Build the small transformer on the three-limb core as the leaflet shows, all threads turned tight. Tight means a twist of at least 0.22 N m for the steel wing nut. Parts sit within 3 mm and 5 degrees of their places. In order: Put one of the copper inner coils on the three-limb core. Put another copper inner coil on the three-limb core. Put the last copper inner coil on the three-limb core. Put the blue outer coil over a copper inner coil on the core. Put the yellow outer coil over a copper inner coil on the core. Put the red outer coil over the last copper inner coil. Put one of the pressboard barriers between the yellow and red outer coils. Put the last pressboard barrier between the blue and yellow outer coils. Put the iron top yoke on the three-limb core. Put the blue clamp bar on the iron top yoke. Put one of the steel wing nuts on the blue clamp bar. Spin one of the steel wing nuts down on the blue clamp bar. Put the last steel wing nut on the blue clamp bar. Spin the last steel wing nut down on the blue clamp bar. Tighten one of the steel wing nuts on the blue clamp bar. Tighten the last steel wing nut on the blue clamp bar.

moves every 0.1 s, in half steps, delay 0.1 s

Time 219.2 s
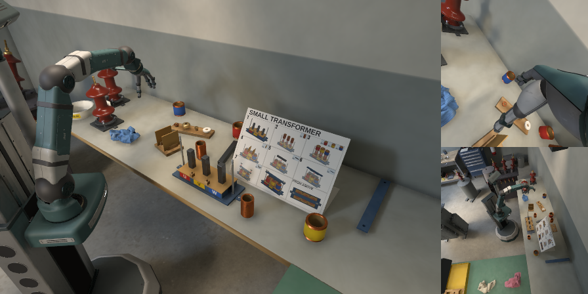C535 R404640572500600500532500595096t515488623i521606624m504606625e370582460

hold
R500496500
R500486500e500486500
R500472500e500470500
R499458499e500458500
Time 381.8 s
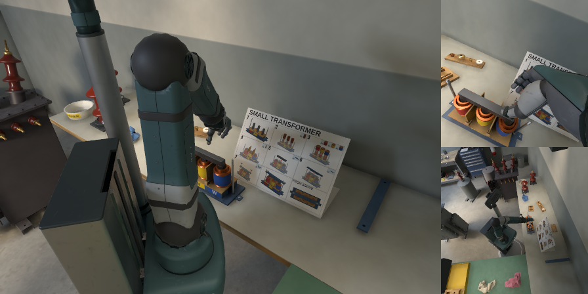C535 R492642467471592525565500576055t515512625i521582625m504582625e475540362

R507492496500502500500
hold
hold
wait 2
B500500498
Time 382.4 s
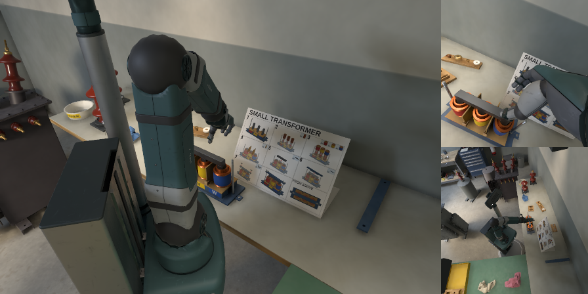C535 R492641466471592525565500576058t515510625i521583625m504583625e475540361

B501500492
B502500483
B503500473
B504500465
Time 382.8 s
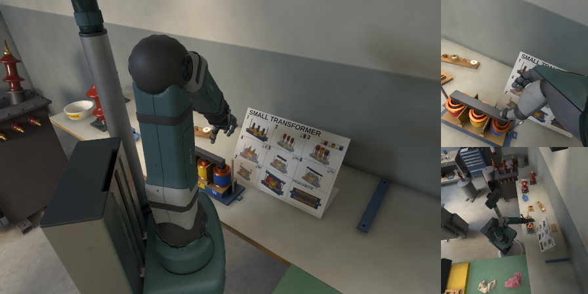C535 R498641465472592527568500573058t515510625i521583625m504583625e476540360

B506500457
R503500500 B507500449
B509500441
B510499434
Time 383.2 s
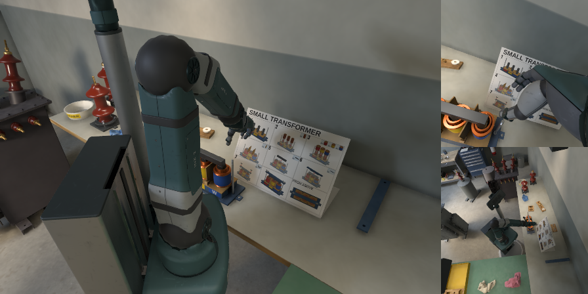C535 R512641460475592529576500565058t515510625i521583625m504583625e478540359

B510499427
B511499420
B512499417
R501498499 B513499413
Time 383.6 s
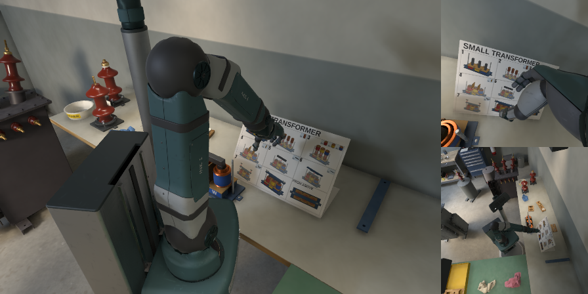C535 R536641448482592534587499549058t515510625i521583625m504583625e483540356

B513499410
B513499409
B513499408
B513499407
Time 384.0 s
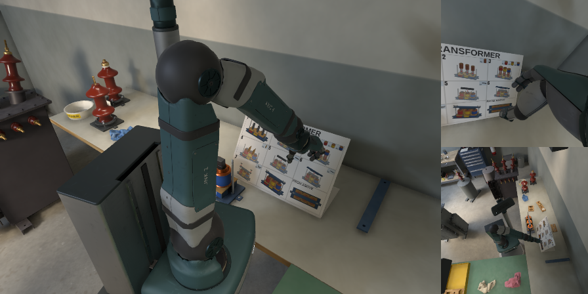C535 R562641426490592537597500526058t515510625i521583625m504583625e488540350

B513499409
B513499410
B513499413
B512499417
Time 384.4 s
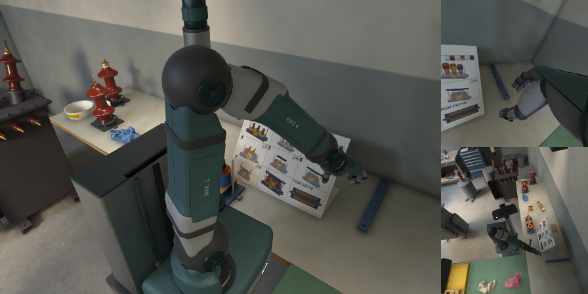C535 R582641399500592538600500502058t515510625i521583625m504583625e491540343

B512499423
B511499429
B510499435
B508500441
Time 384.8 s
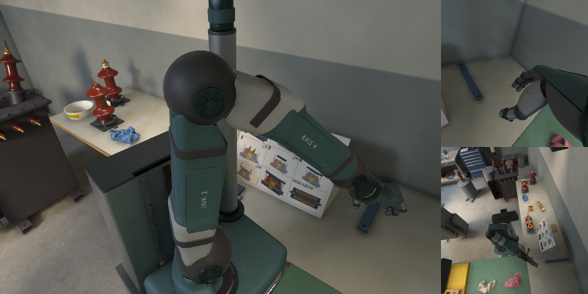C535 R593641372508592538598500481058t515510625i521583625m504583625e493540337

R499500501 B507500450
B506500459
B506500467
B504500476
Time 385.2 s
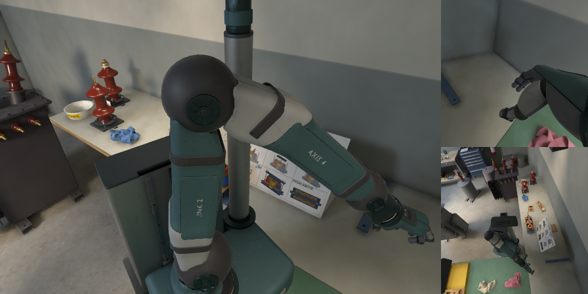C535 R597641354513592536595500468058t515510625i521583625m504583625e493540332

B503500485
R499500501 B501500494
B495500502
B485500509
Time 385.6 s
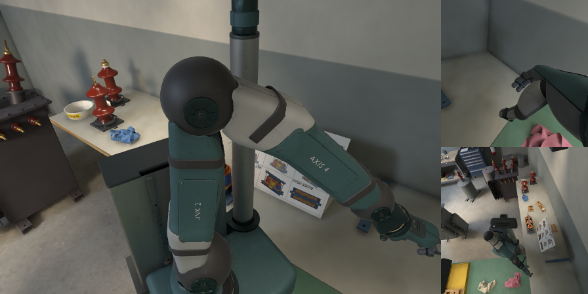C535 R598641349514592536593500464058t515510625i521583625m504583625e493540331

B474500516
R498498504 B463499524
B453498530
R498500504 B445498533
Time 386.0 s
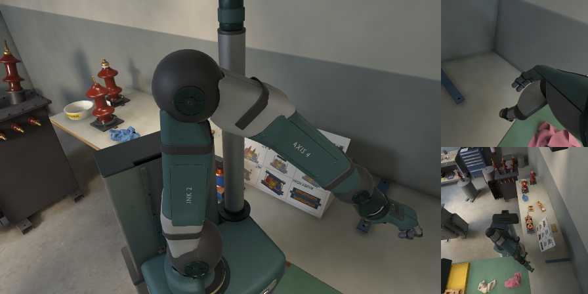C535 R590641367513592537595500468058t515510625i521583625m504583625e486540344

B439497534
B434497536
B430497536
B429497535
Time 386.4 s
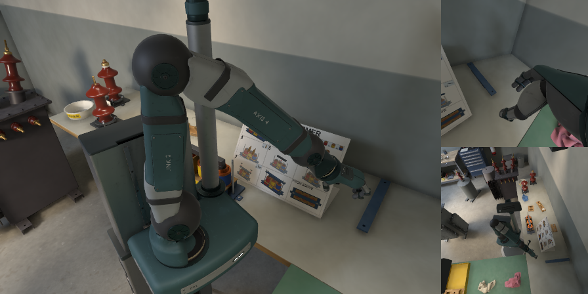C535 R576641396509592537597500476058t515510625i521583625m504583625e476540361

B430496535
B433497533
B437497529
B443497526
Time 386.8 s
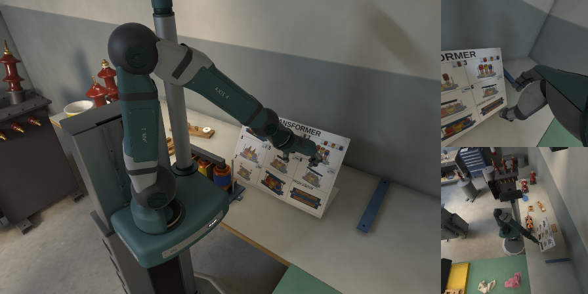C535 R555641430506592538599500486058t515510625i521583625m504583625e459540385

B450498523
B459498517
R502500496 B469498513
B480499508
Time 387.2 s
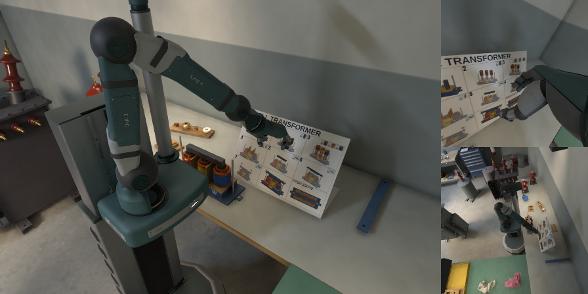C535 R538641452503592538600499493058t515510625i521583625m504583625e444540401

B491499501
hold
R501500499
hold
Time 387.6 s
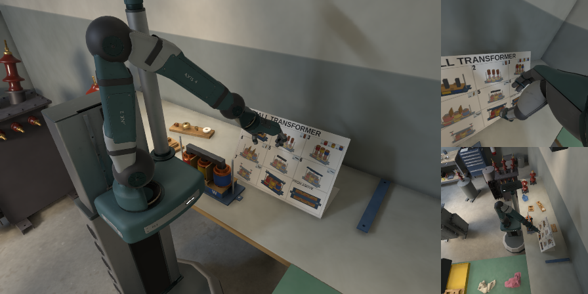C535 R536641454503592538600500493058t515510625i521583625m504583625e440540405

hold
hold
hold
hold
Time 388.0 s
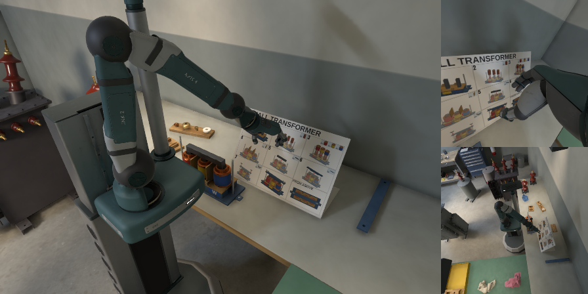C535 R535641454503592538600500493058t515510625i521583625m504583625e441540405

R514484500500502500500 B500500500
R533466500501504499500
R555448498503508500500
R575438495503510500500
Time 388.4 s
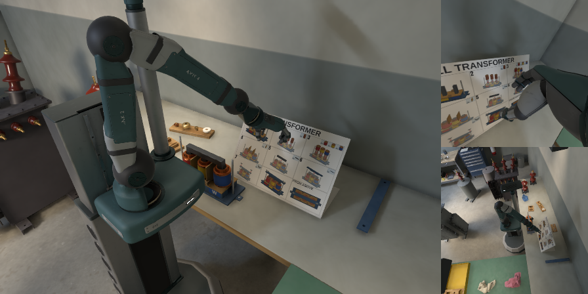C535 R540637455504592539600499492058t515510625i521583625m504583625e441540405

R592436490503512500500
R601444488504514499500
R607458485504514499500
R611470481504514499500
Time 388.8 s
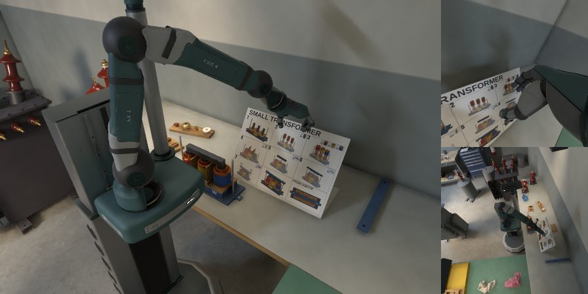C535 R559624453507591541598500483058t515510625i521583625m504583625e448541407

R614484478506516497500
R614494473506516497500
R611500467504514496500
R610504460503514497500
